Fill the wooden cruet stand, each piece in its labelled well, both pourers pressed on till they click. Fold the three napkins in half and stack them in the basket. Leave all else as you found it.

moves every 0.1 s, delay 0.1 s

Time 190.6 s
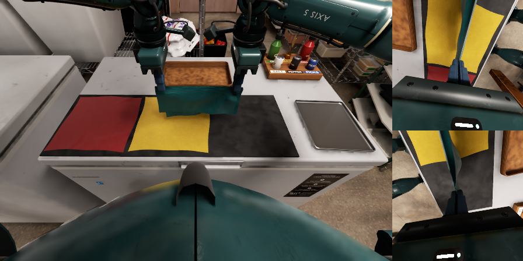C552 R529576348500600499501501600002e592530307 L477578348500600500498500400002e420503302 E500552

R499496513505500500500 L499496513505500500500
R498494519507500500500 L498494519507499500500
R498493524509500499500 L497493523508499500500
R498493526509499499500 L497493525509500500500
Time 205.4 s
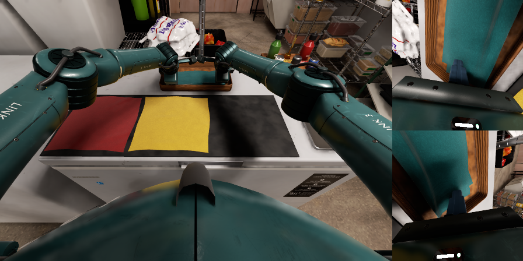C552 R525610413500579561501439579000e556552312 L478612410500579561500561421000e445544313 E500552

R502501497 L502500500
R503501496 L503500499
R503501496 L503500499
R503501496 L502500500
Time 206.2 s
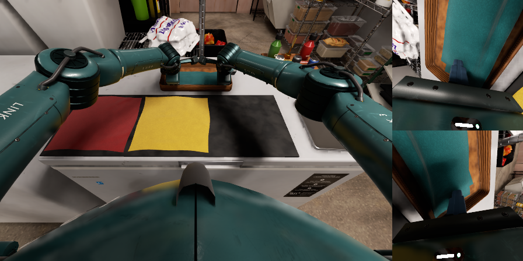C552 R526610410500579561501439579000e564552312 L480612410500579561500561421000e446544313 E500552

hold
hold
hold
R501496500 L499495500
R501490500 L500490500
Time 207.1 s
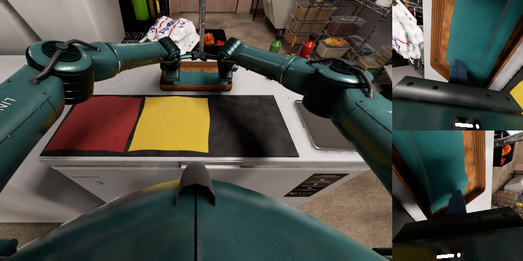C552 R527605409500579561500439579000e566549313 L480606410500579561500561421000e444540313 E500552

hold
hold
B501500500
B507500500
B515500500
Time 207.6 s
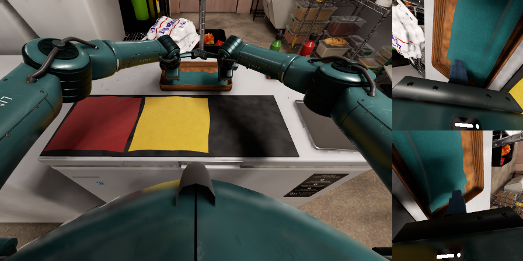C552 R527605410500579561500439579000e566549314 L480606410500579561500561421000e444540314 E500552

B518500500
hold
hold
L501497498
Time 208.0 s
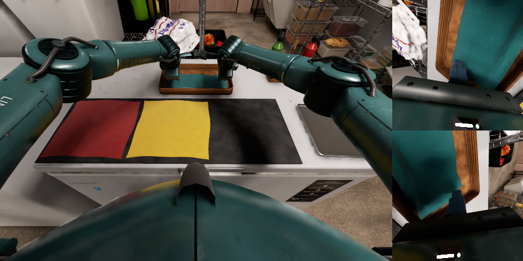C552 R527606409500579561500439579000e566549312 L480607409500579561500561421000e444540313 E500552

hold
hold
hold
hold
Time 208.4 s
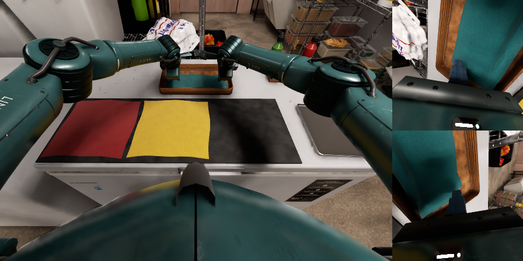C552 R527605409500579561500439579000e566549313 L480606410500579561500561421000e444540313 E500552

hold
hold
hold
R500499500e501501500 L500499500e499501500
Re502504501 Le497502500
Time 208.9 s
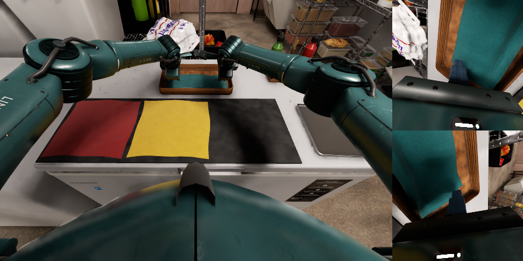C552 R527605409500579561500439579000e566549313 L480606410500579561500561421000e444540313 E500552

Re503506501 Le496504500
Re504507501 Le496505500
Re504508501 Le496506500
Re504510501 Le496508500
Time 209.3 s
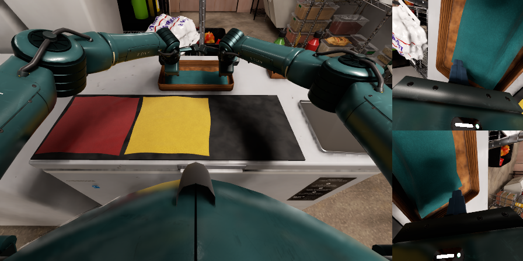C552 R527598409500579561500439579000e568545313 L480599410500579561500561421000e443536314 E500552

Re503510501 Le496508500
Re502510501 Le496509500
Re502510500 Le497508499
Re502509500 Le498508499
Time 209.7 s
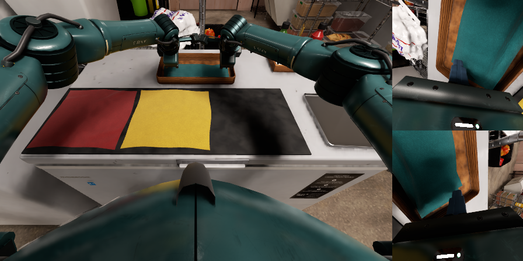C552 R527590409500579561500439579000e569542313 L480591410500579561500561421000e441532313 E500552

Re501508500 Le499507499
R500500500e500506500 Le499506499
R500501500 L500500499
hold
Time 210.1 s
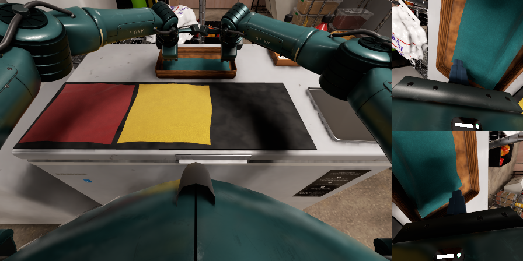C552 R527585409500579561500439579000e569539313 L480586410500579561500561421000e441529313 E500552

L500501500
hold
hold
hold
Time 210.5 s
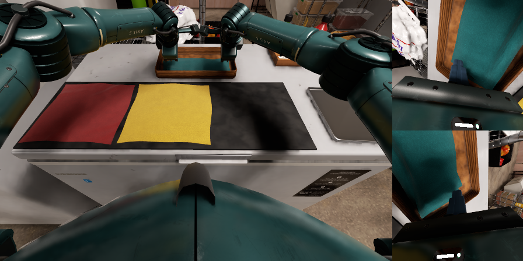C552 R527586409500579561500439579000e569539313 L480587410500579561500561421000e441529313 E500552

R499501503501500500500 L499501503501500500500
R498501506503500500500 L498502506503500500500
R498502509504500500500 L497503509504500500500
R497503511505500500500 L496504511505500500500
R497503513505500500500 L496503512505500500500
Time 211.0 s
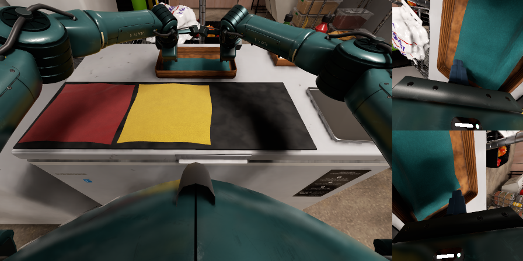C552 R526586412500576564500436576000e566541314 L479587412500576564500564424000e442531313 E500552

R497503513505500500500 L495503512505500500500
R497502511505500500500 L496503511505500500500
R498502509505500499500 L496503510505500500500
R498502507504500500500 L497502508
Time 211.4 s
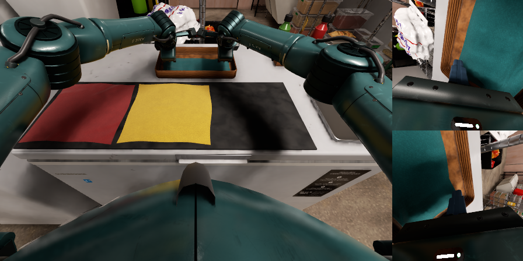C552 R525587417500572570500430572000e562542314 L477589417500572570500570428000e443534314 E500552

R499502506502500500500 L498501505502500500500
L500501503
hold
L500500500
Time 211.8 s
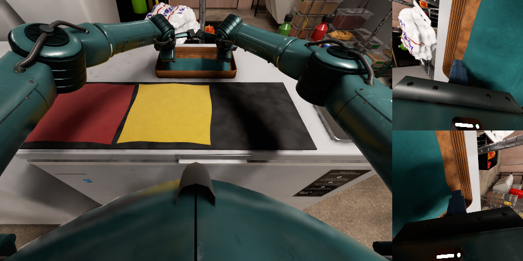C552 R524588419500570572500428570000e560543314 L477589419500570572500572430000e445536314 E500552

hold
hold
R500501500 L499502501
R501503500501500500500 L499503501
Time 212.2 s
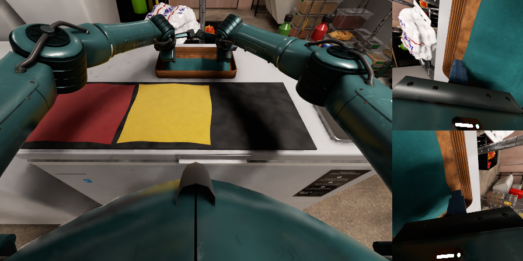C552 R524588419500570572500428570000e560543314 L477589419500570572500572430000e444536314 E500552

R501505500 L500505501
R500505500 L500504501
R499504500 L500505500
R499504499 L499504500501499500500
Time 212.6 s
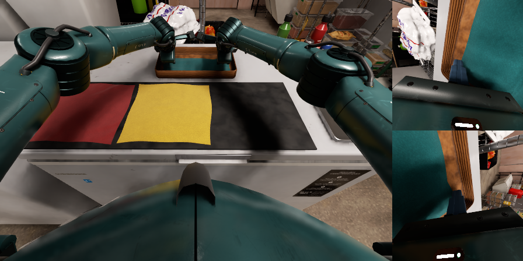C552 R524590419500569572500428569000e560544314 L477591420500570572500572430000e445537314 E500552

R501504500 L499504501
R501503500 L499503501
R500502500
hold
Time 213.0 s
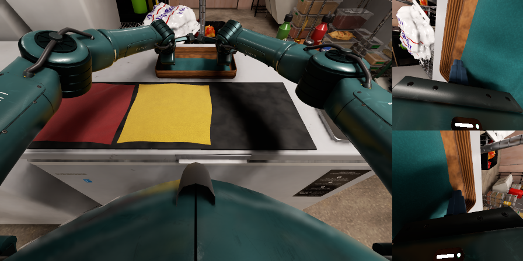C552 R525591419500569572500428569000e560545314 L476592420500569572500572431000e445538314 E500552

hold
R501502499
L499501499
R502502499 L498501499
R503502499 L497501499
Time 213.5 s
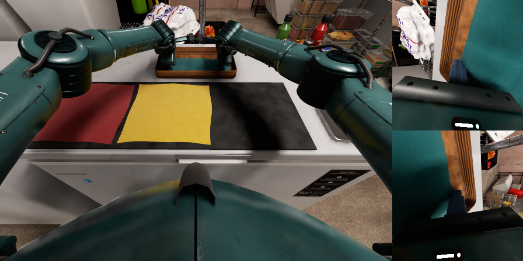C552 R525591419500569573500427569000e561545314 L476592420500569572500572431000e445537314 E500552

R504502499 L497501499
L498501499
R503502499 L498501499
R503501499 L498501499
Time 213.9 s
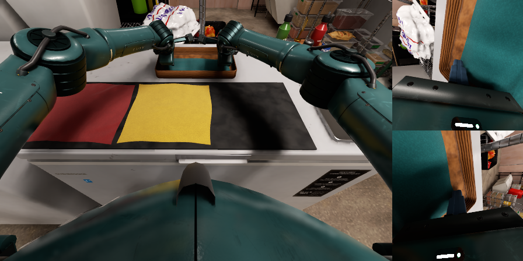C552 R525591419500569573500427569000e563545314 L475592419500569572500572431000e443537314 E500552

R503501500
hold
hold
hold
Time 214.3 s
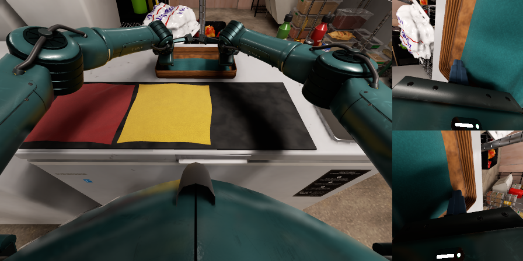C552 R526591418500569572500428569000e563544314 L475592419500569572500572431000e442536314 E500552

R501501500 L498501500
hold
L497501499
R501502500
L498501499
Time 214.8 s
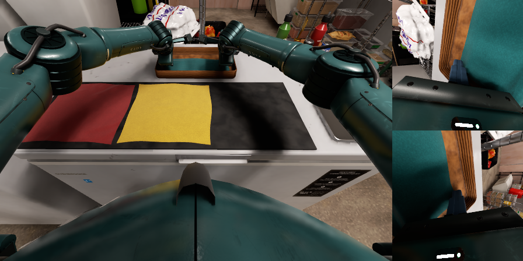C552 R526591418500569572500428569000e564544314 L474592419500569572500572431000e441536314 E500552

R502501500 L498501500
hold
hold
L500501500
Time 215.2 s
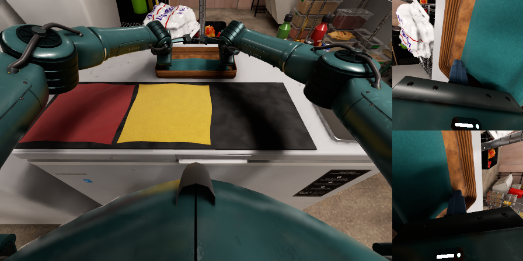C552 R527591418500569572500428569000e564544314 L473592418500569572500572431000e441536314 E500552

hold
L500500500
R500497500 L501497500499500500500
R499492499499500500500 L501491499
R499485498 L502485498499500500500
R499481497499499500500 L502481496499500500500
R498481494498499500500 L503481493498501500500
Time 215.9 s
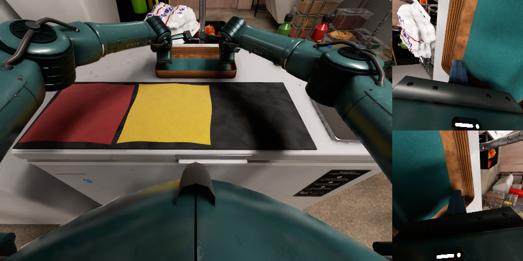C552 R527586418500570572500428570000e566542314 L474588418500570571500571430000e439532313 E500552

R498482491497500500500 L502482490497501500500
R499484487495500500500 L501485487495500500500
R500487485494500500500 L501487485494500500500
R500488483494500500500 L502488483494500500500
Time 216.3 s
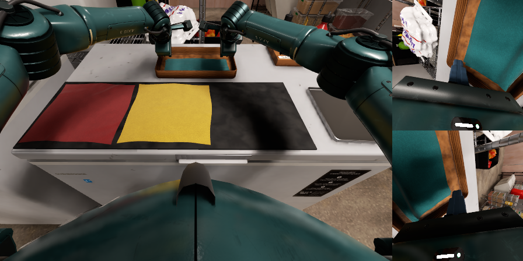C552 R526579413500574568500432574000e569537313 L474581413500574568500568426000e435526312 E500552

R500489483494500500500 L501488482494500500500
R500489483494500501500 L500489483494500500500
R500489483494500501500 L501489483494500500500
R500489482494500500500 L501489482494500500500
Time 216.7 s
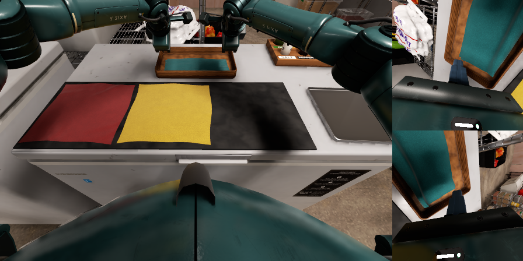C552 R526575406499579561500439579000e574534313 L475576406500579561500561421000e431521311 E500552

R500489483494500500500 L502488482495500500500
R500490485495500500500 L501490484495500500500
R500492487496500500500 L500492487495500500500
R500493490497500500500 L501494490496500500500
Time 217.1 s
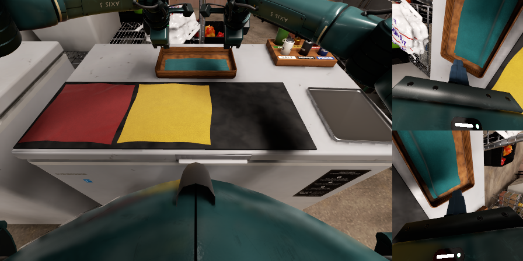C552 R526570399499583555500445583000e577531312 L475571399500583555500555417000e429517310 E500552

R501495493497500500500 L501495493
R500498496 L500497496499500500500
L499500499
hold
